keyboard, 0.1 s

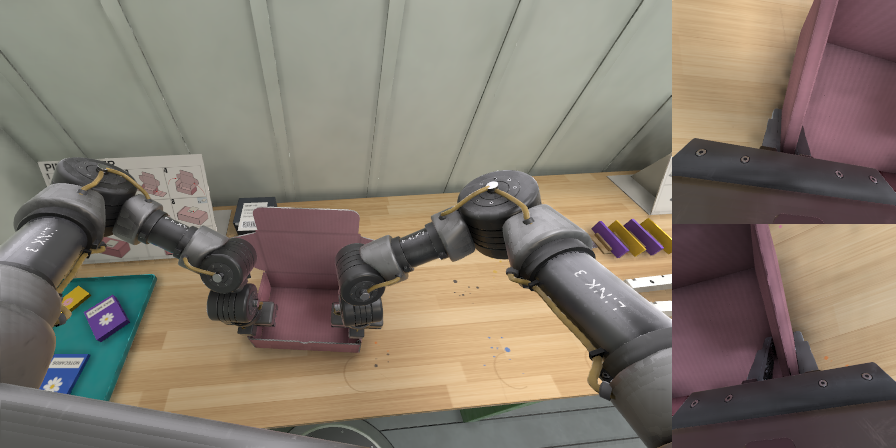R 46 694 268, 1 98 21, 100 0 -4, 27. L -190 696 274, 1 98 21, 100 0 -4, 9. Base. Head 8 49. Camera 714, 0 76 65, 100 0 0

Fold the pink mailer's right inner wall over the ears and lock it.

R> r2 x27 L> x9
